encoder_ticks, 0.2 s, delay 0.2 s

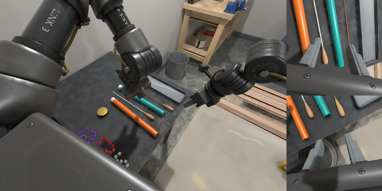R joints 90 14 -87 101 -69 -4 -68, 507 25 184, 9 40 -91, 91 -41 -9, 41. L joints 117 15 -135 138 -68 -25 86, 461 252 168, 43 21 -88, 81 -51 28, 50. Torso joints 790. Base. Head 29 51. Camera 117 37 641, 56 30 -77, 48 -88 0
3069,2205,1053,3198,1267,2005,1274,41,3383,2223,511,3614,1274,1761,3032,50,790,0,0,2048,2373,2625

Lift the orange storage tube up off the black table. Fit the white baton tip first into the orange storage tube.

3030,2040,996,3086,1302,1954,1189,41,3279,2288,528,3535,1262,1856,3062,50,790,0,0,2048,2373,2625
